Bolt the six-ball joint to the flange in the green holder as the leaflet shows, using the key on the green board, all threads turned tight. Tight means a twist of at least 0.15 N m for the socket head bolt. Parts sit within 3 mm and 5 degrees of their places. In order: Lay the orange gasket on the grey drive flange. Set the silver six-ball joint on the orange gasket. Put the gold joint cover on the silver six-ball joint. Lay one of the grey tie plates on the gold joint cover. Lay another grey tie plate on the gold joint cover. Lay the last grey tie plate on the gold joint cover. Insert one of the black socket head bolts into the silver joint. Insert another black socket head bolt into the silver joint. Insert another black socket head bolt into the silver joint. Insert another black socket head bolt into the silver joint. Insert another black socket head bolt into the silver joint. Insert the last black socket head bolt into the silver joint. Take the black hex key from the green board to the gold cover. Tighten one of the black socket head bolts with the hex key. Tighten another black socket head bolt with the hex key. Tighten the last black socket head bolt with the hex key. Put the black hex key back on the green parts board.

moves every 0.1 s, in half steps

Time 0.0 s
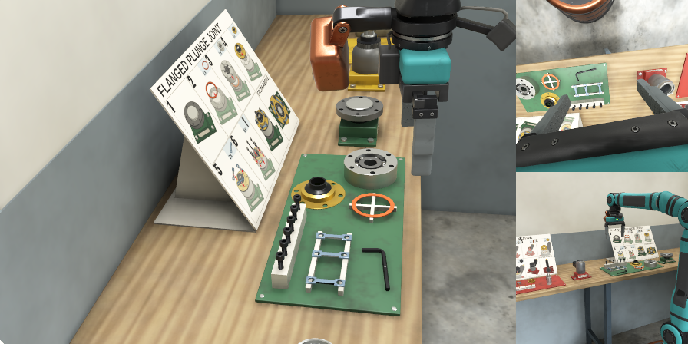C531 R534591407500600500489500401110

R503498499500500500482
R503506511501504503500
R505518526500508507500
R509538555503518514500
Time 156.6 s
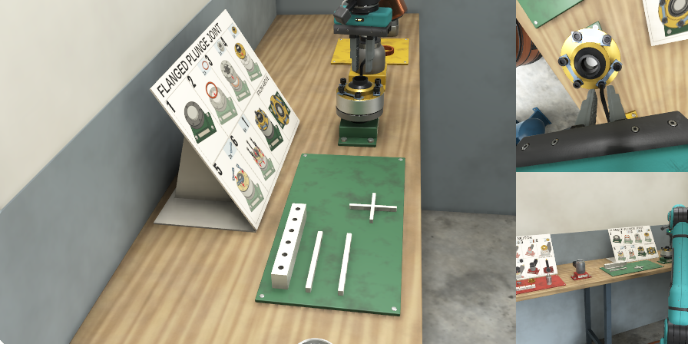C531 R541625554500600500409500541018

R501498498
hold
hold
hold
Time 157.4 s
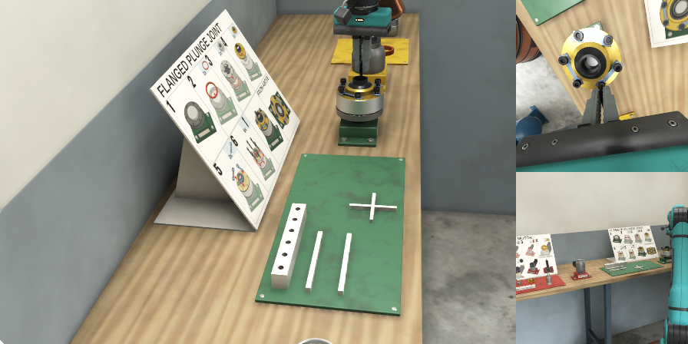C531 R541625554500600500407500538006

hold
hold
hold
R502484497
R500474496500504500500
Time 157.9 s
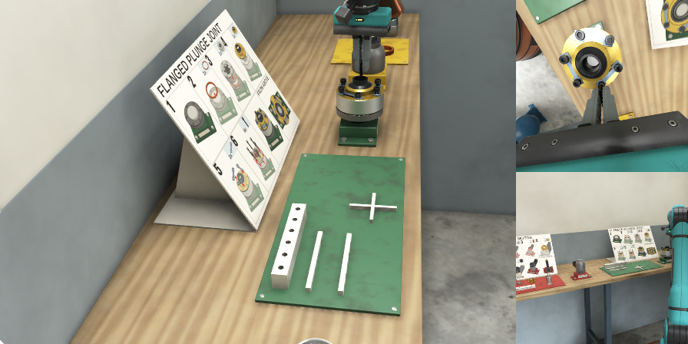C531 R541624554500600500406500535005

R492464486500514500500
R482462475503530499500
R468466460503552499500
R457470448504570498500
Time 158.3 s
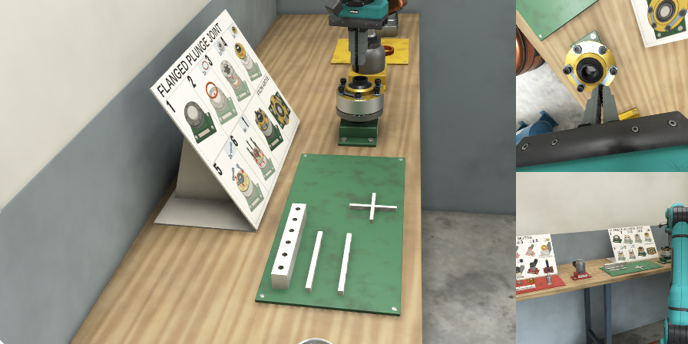C531 R538619550500600501415500552005

R451476442504578498500
R453482443502576497500
R463492452502562497500
R474500466501544498500
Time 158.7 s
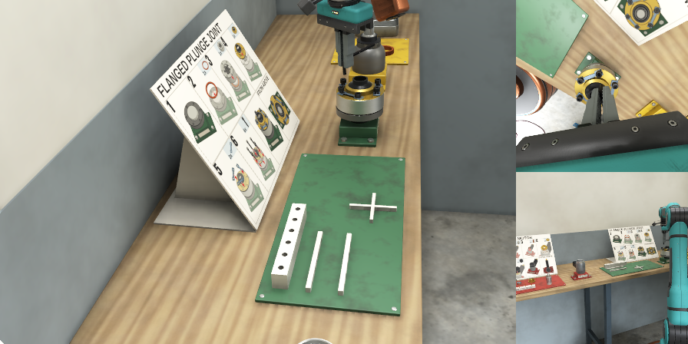C531 R531617542503600502441500581005

R486504480500526500500
hold
R499498495
hold
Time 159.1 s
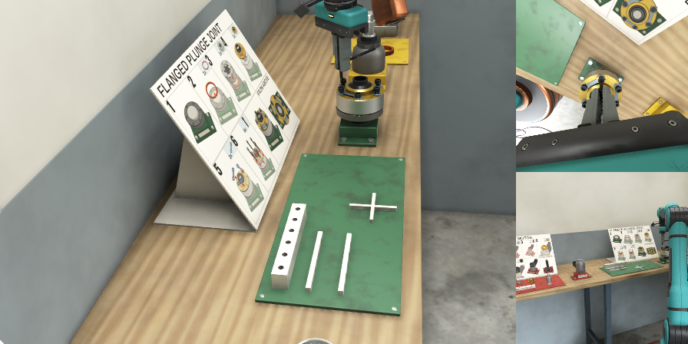C531 R529618540503600502448500585005

hold
hold
R502510497500502500500
R502520497
R502526497500504500500
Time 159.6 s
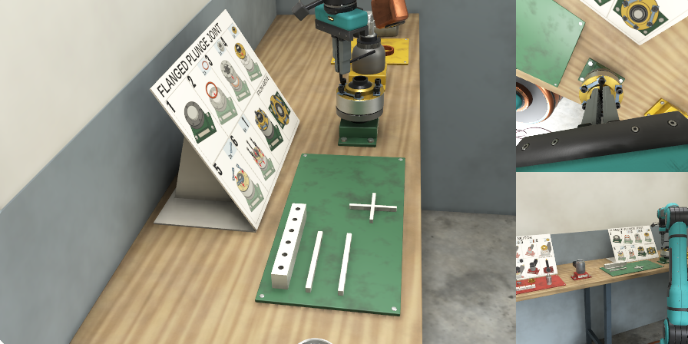C531 R529620540503600501449500586005

R501522498
R501514498
R499508497
hold
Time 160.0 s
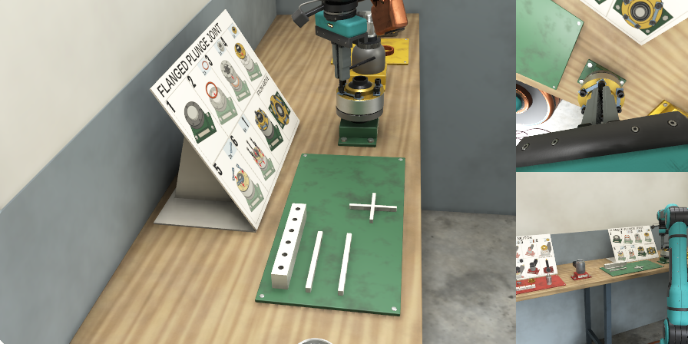C531 R529623540503600501450500586005

R502500497
R502500497
R501502498
hold
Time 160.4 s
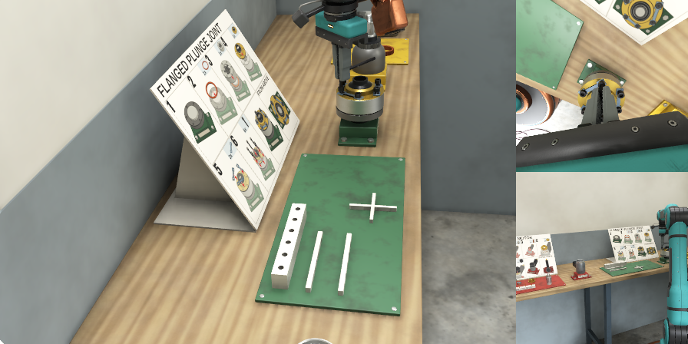C531 R529623540503600502450500586005

hold
R501488498
R502474497
R502464497
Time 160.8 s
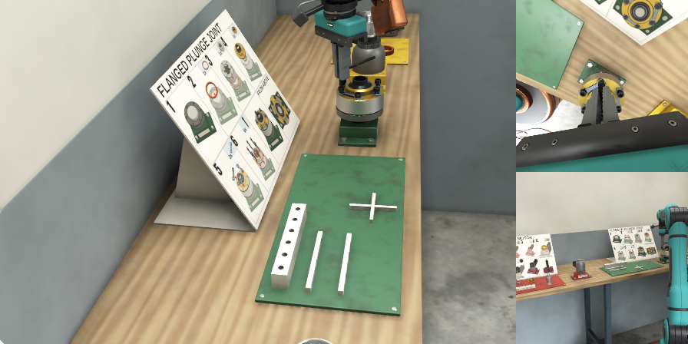C531 R529622540503600501450500586005

R502462497
hold
R501484498
hold
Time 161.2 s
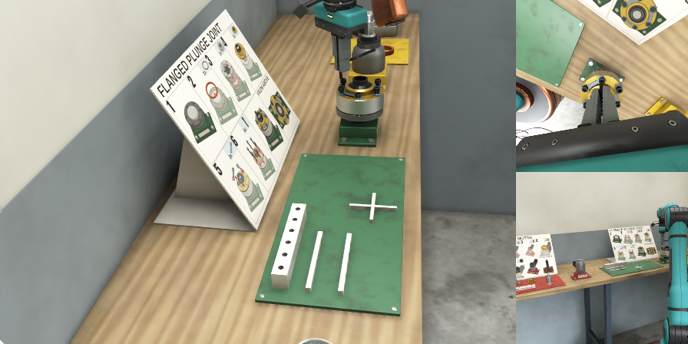C531 R529618540503600501450500586005

hold
hold
hold
R503510499
R503522499
